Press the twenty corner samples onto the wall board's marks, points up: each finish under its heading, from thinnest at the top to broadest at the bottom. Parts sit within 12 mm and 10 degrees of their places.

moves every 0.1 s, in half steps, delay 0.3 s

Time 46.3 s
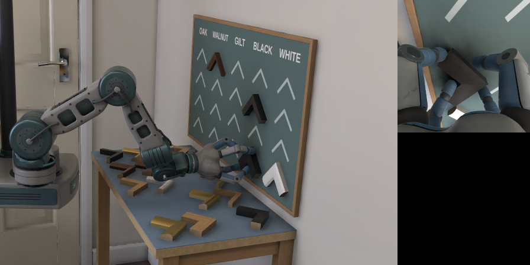C516 R542636651594499535524429434084t500449657i533500654m500553658r467500654e450577613

hold
R505500502t500507499m500490499
R504500500t500501500m500501500
Rt500498500i502500500m500502500r498500500
R500500500t500496500i505500500m500504500r495500500
R482500492t500489500i518500502m500510500r482500502
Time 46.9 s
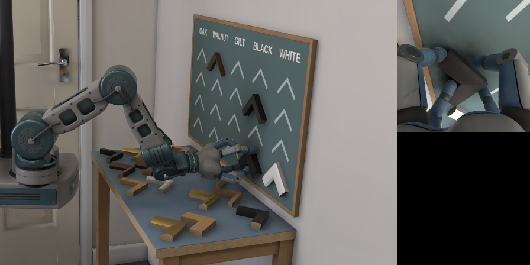C516 R542636651594499535524429434084t500449657i533500654m500552657r467500654e451576613

R462500487499500503500t500488500i522500503r478500503
R449496490493500516500t500495500i519500502m500503500r481500502
R447492502488498529500t500502500i512500501m500498500r488500501
R449496512486496534500
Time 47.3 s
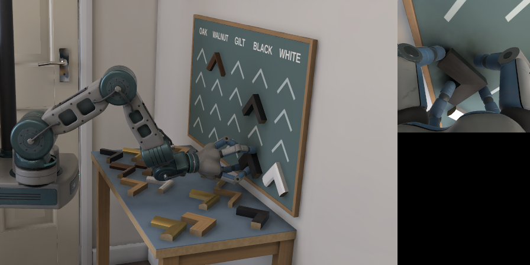C516 R542636651594499535524429434094t500444657i538500655m500557658r462500655e450576613

R452502515484498536500e437416530
R455508518483498539500e427432527
R456506520483500539500i501500500e424448520
R457508517483500539500e428464509
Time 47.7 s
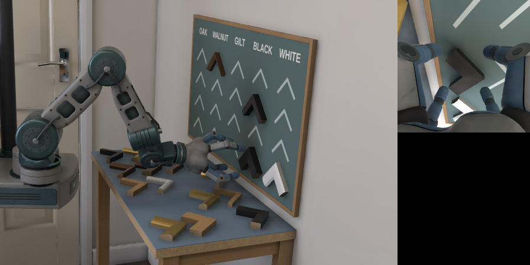C516 R531636650592517536537430439101t500440657i557500657m500560658r443500657e442562614

R456506520483500539500
R454506521483500539500
R454504521484500536500
R453506521484498536500
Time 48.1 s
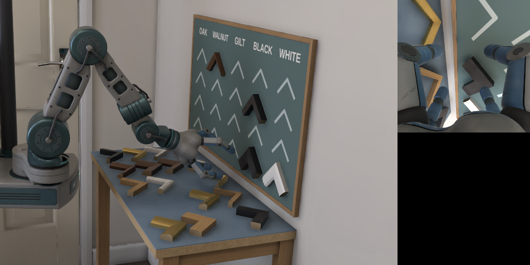C516 R521638654583544534556436447100t500441657i558500657m500559658r442500657e427551618

R450506520483498539500
R450506520483498539500
R450506520485498538500
R448506521485496538500
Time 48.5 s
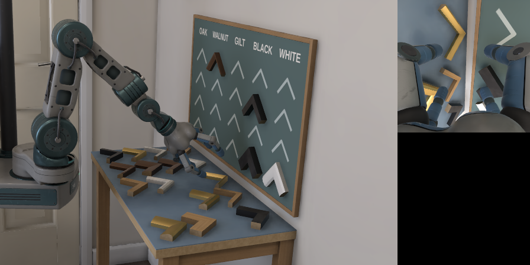C516 R510640658565571527573449455100t500441657i558500657m500559658r442500657e417547618

R447508519483496539500
R447510517483498539500
R447514517485498538500
R447524517484498536500
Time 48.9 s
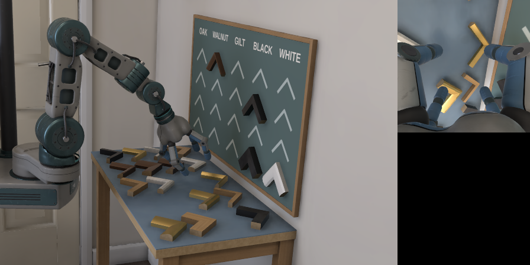C516 R498642662543588519586466461100t500441657i558500657m500559658r442500657e417547620

R448536515483496537500
R451544511483496539500
R455544507486498536500
R472528505492500523500
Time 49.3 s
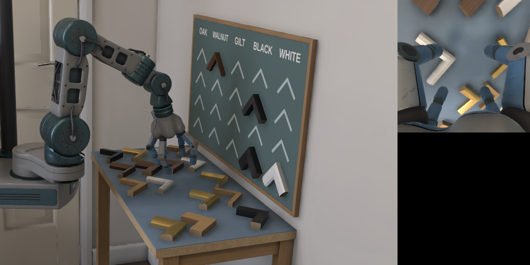C516 R487645665522597511592484464100t500441657i558500657m500559658r442500657e420547623

hold
hold
R499500498
hold
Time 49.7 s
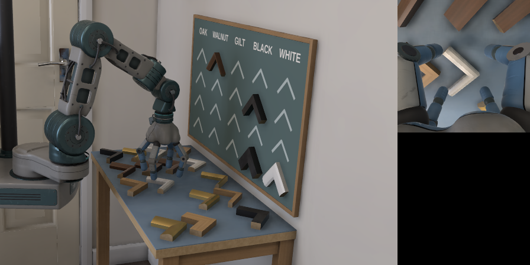C516 R478653666498600501594502466100t500441657i558500657m500559658r442500657e430549631

R499508498500498500500
R499520498499498503500
R499530498499498503500
R500532500
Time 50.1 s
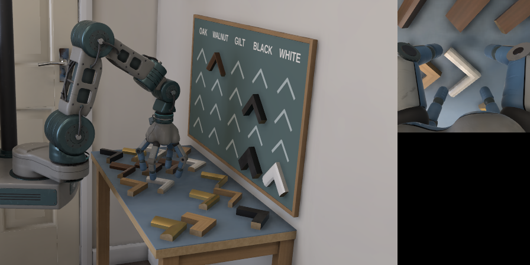C516 R478654666498600501594502466100t500441657i558500657m500559658r442500657e430549631

R500526500
hold
hold
hold
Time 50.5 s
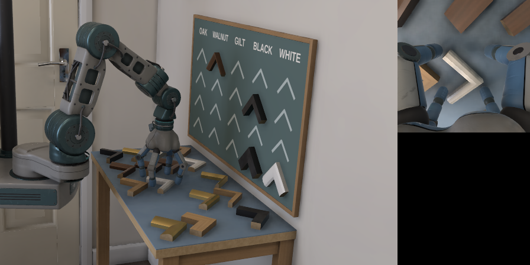C516 R478660666497600501594503467100t500441657i558500657m500559658r442500657e433550633

hold
Rt500512500i488500500m500488500r512500500
hold
Rt500512500i488500500m500488500r512500500
Rt500501500i499500500m500497499r501500500
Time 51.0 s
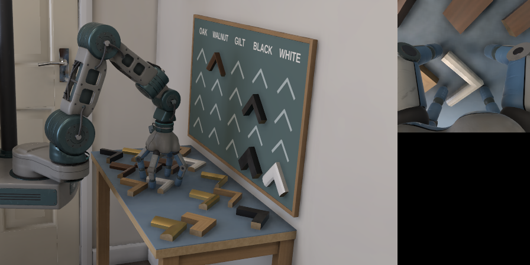C516 R478660666497600501595503467095t500443657i557500657m500557658r443500657e433550633

Rt500504499i496500499m500490498r504500499
R500498500t500508498i491500498m500484497r509500498
R500486500t500510498i489500498m500484497r511500498
R504472499501502497500t500513498i488500498m500480497r512500498
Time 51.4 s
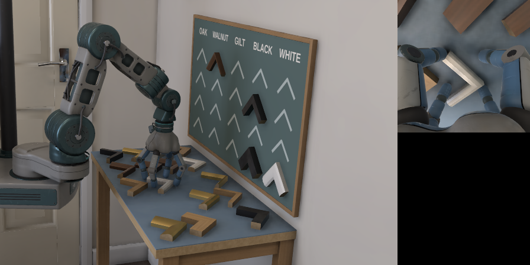C516 R478660666497600501595503467087t500448658i547500657m500554658r453500657e433550633

R522460491507502484500t500513498i492500498m500480496
R543452478512502471500
R558450466516502464500
R564450461516502464500
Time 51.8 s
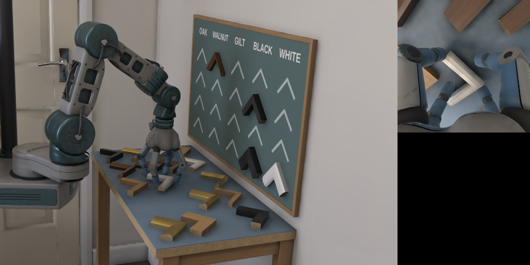C516 R479657666499600502594502467084t500449657i536500655m500552658r464500655e432549632

R567452458516502464500
R568454455516500464500
R568454453516500464500
R568452453517502463500
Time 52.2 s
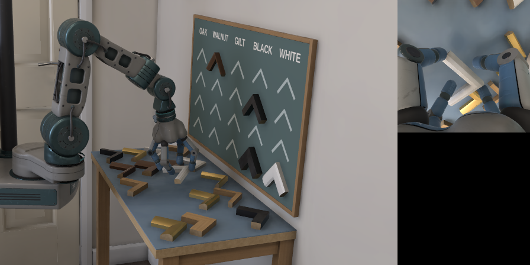C516 R493645658527595513591480464084t500449657i533500654m500553657r467500654e420547621

R567452452517502463500
R566452450515502462500
R565450448515502462500
R563448449517502463500
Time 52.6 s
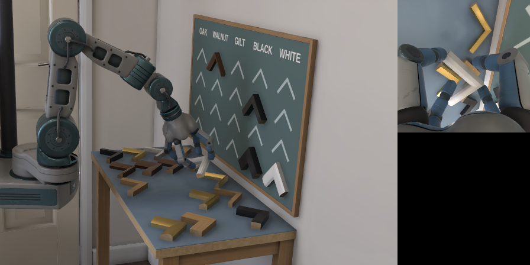C516 R508635648550583524583461460084t500449657i533500654m500553657r467500654e414547615

R561446448517502463500e505506470
R562446449517502463500
R559444448517502463500
R559444448517502463500
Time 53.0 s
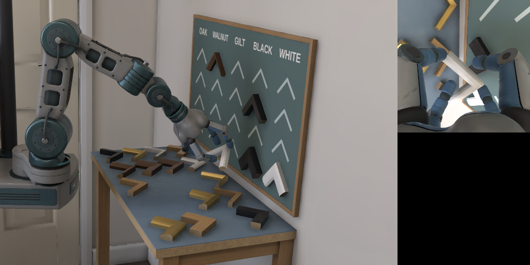C516 R520625639568567530572447455084t500449657i533500654m500553657r467500654e413547612

R556444447517502463500
R554442448517500461500
R555444450515500462500
R557444453516502464500
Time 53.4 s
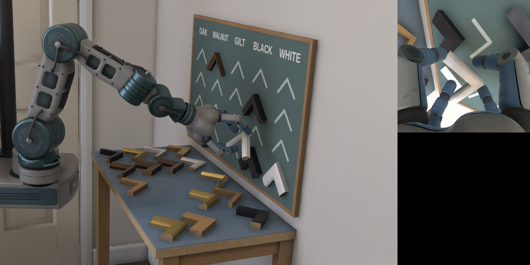C516 R535611627585539536553435446084t500449657i533500654m500553657r467500654e419550605

R559446463517502463500
R556452473516502464500
R535472486510500477500
R514490497
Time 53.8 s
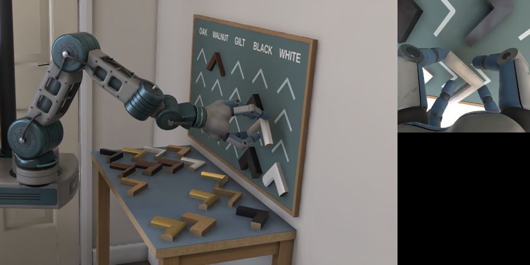C516 R545600618591516538537430439084t500449657i533500654m500553657r467500654e425554599

R501498502501500497500
hold
hold
R516502507500502500500
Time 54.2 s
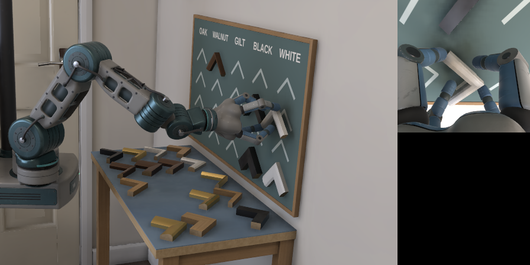C516 R551594615593501538527429435084t500449657i533500654m500553657r467500654e433559595

R529502514498504501500
R533502517498504501500
R523500510
R512500504
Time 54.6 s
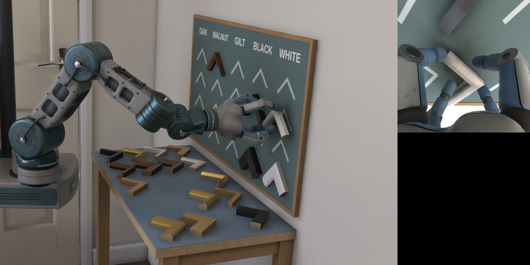C516 R553594616593500537526429435084t500449657i533500654m500553657r467500654e434559596

hold
hold
hold
R505502502t500507499m500491499
R503502501t500499500m500499500
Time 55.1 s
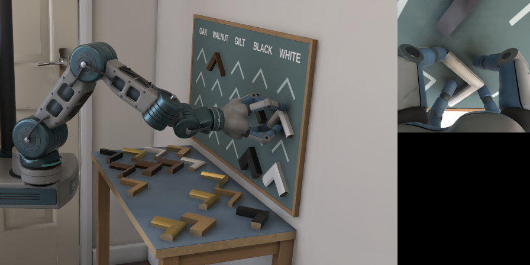C516 R556594617593501536526429435084t500448657i533500654m500552657r467500654e437559598

Rt500498500i502500500m500502500r498500500
R500502500t500496500i505500500m500504500r495500500
R483502494t500489500i518500502m500510500r482500502
R464504484499500503500t500489500i521500503m500511500r478500502
R452516478495500515500t500496500i519500503m500506500r481500502
R452536478490500528500t500502500m500498500r488500501
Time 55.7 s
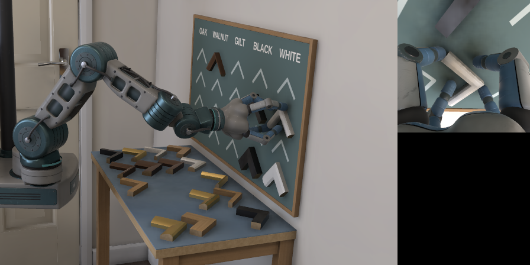C516 R557594617593501536526429435089t500446657i534500654m500554657r466500655e437559598

R460550482486500536500t500504500i506500501
R467552481487502538500
R472554483487502538500i502500500
R474554484487500538500
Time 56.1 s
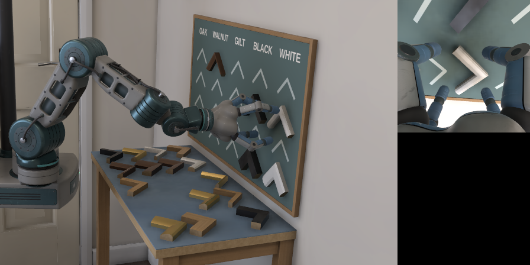C516 R548599614593512535533429437105t500438657i555500657m500563657r444500657e429556597

R474554484487500538500
R474552484485502538500
R472550485485502538500
R471550486487502538500
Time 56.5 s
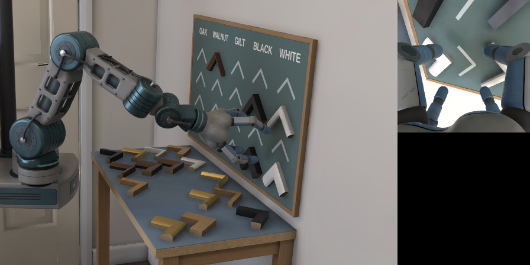C516 R541611610586538532550435443099t500441657i558500658m500559657r442500657e425553599

R469552482488502539500e508504503
R469550482488500539500
R467546483487500538500
R467544483485502538500
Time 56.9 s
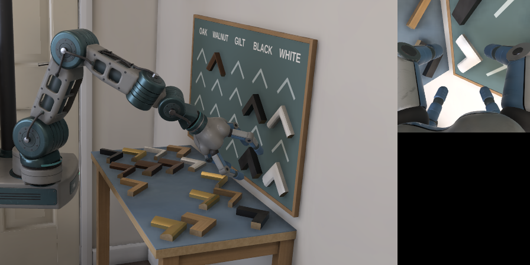C516 R535623607573563527566445448099t500441657i559500657m500559657r442500657e425552601

R465544484485502538500
R465544482487502538500
R464542480487500538500
R463540483485500538500
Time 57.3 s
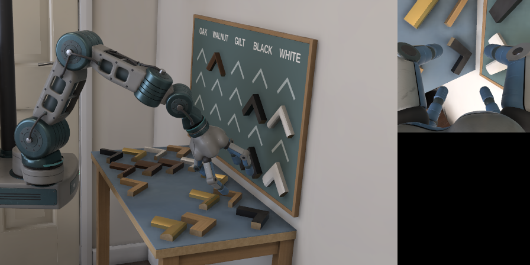C516 R526634602550585518580463453099t500441657i559500657m500559657r442500657e429553602

R463542483484502536500
R463544483486502536500
R463546483487500538500
R466546486486500536500
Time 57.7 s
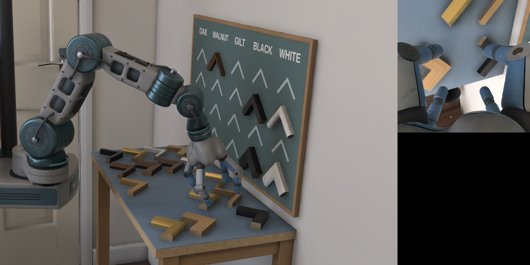C516 R518643598526596510587481455099t500441657i559500657m500559657r442500657e436555604

R480530493490500523500
hold
hold
hold
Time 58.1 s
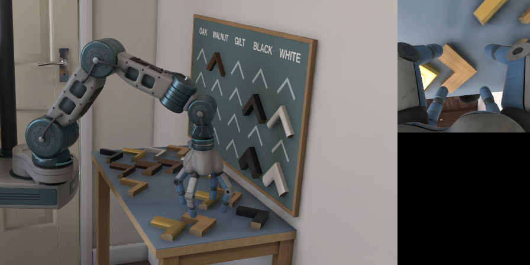C516 R510652594504600502589498455099t500441657i559500657m500559657r442500657e443558605

hold
hold
hold
R501502497
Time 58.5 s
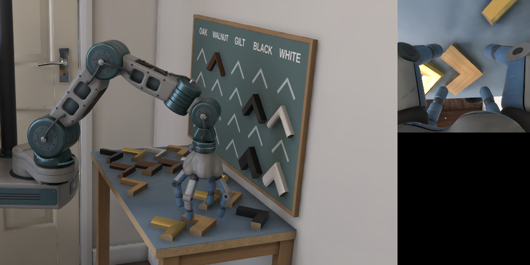C516 R509653594499600500589501455099t500441657i559500657m500559657r442500657e445559606

hold
hold
hold
R498512501
R497526499
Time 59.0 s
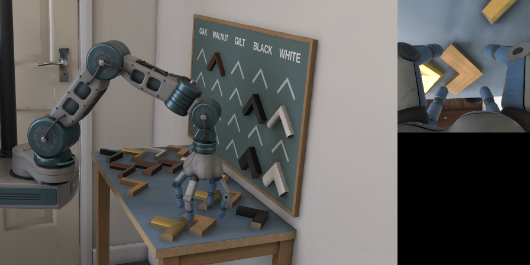C516 R510653594499600500589501455099t500441657i559500657m500559657r442500657e445559606

R497532499
R500530500
R500520500
hold
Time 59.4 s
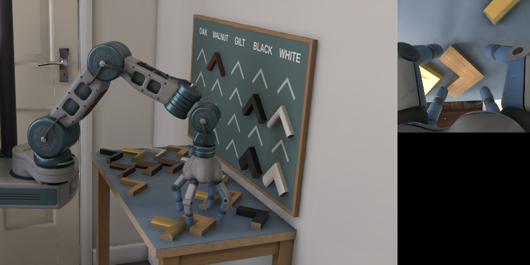C516 R509657594499600500589501455099t500441657i559500657m500559657r442500657e446560606

hold
hold
hold
R501500502500498500500t500512500i488500500m500488500r512500500
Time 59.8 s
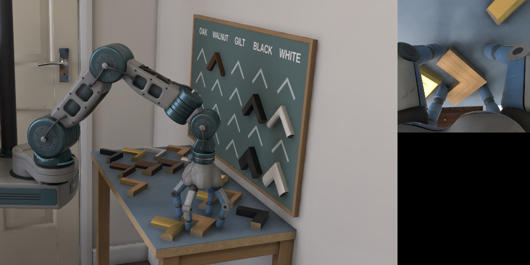C516 R509660594499600500589501455099t500441657i559500657m500559657r442500657e447560606

R501498502500496500500
Rt500512500i488500500m500488500r512500500
Rt500501500i499500500m500497500r501500500
Rt500504499i496500499m500490498r504500499
R500498500t500508498i490500497m500483496r509500497
R500486500t500509498i489500497r511500497
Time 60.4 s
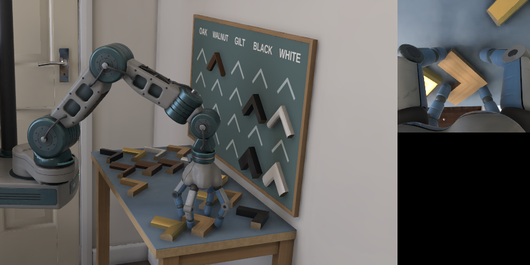C516 R509660594499600500590501457086t500449658i548500658m500554658r452500657e447560606

R500472504t500513497i488500497m500480496r512500497
R501460530504500490500t500514498m500481497r507500499
R500454560509500479500t500513498
R496452581509498475500i499500500
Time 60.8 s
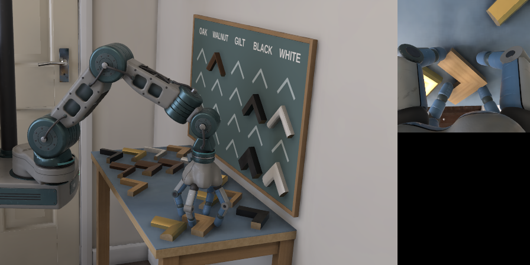C516 R509658594499600500590501457085t500448657i539500655m500552657r461500655e446559606

R494452593510498472500e429470518
R495458599510500472500
R492464603513500473500
R491476607511498474500
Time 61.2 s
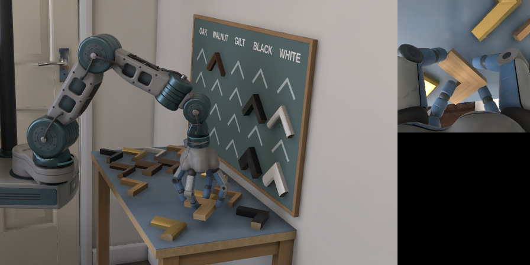C516 R510650605512599504590491457084t500449657i533500654m500553658r466500654e437554609

R489484608511498474500
R489490606511500474500
R489494606513500473500
R489496606510498472500
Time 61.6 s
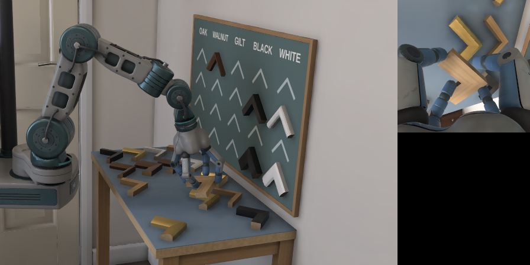C516 R509642629533594512586475456084t500449657i534500654m500553658r467500654e422548614

R487496607510498472500
R488496608510500472500
R485496607511500474500
R485496607510498472500
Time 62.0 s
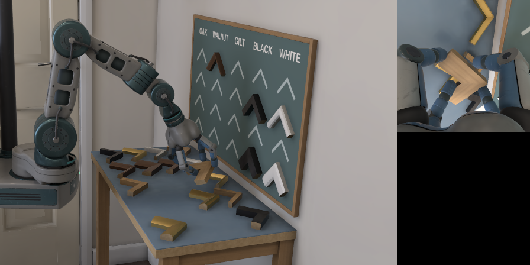C516 R507641652551584519580462454084t500449657i534500654m500553658r467500654e417547618

R485498607510498472500
R485498607510500472500e521514563
R484498606510500472500
R479498603510500472500
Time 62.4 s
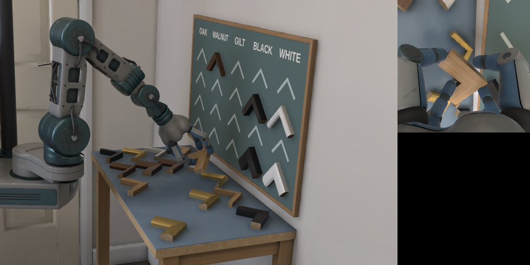C516 R505640674566571525572451451084t500449657i534500654m500553658r467500654e420547626

R481498609510498472500
R481496607510500472500
R479494603510500472500
R480496605510500472500
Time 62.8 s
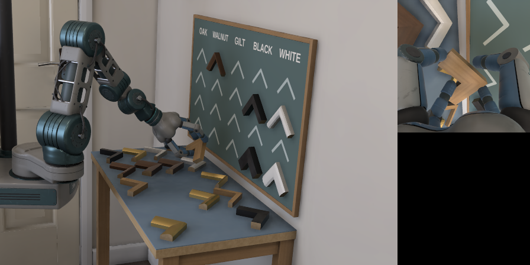C516 R502639697578555530561441447084t500449657i534500654m500553658r467500654e423551644

R479496603510500470500
R478496601510500470500e475574594
R482496600510500472500
R487498596510500472500
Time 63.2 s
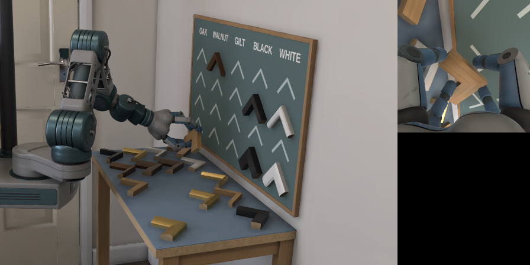C516 R498637716586538533551436443084t500449657i534500654m500553658r467500654e422559662

R491500594510498472500
R501504588510498472500
R509504576510500472500
R510504546506500483500
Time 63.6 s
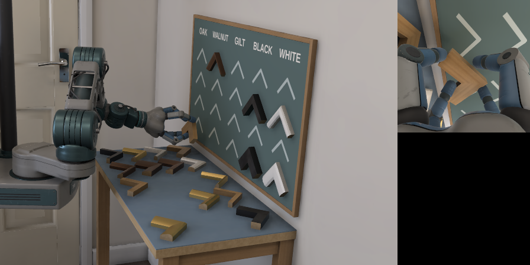C516 R494636740592515536536431438084t500449657i534500654m500553658r467500654e418579686

R506502515
hold
hold
hold
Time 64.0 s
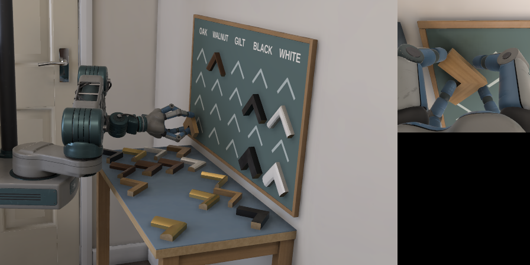C516 R495636753593500536526430434084t500449657i534500654m500553658r467500654e418590696

R517502504499502498500
R530504511
R531504513500502500500
R523500508
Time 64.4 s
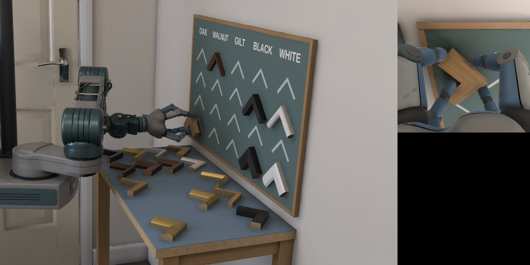C516 R495636753593500537526430434084t500449657i534500654m500553658r467500654e418590696

R512498504
hold
hold
hold
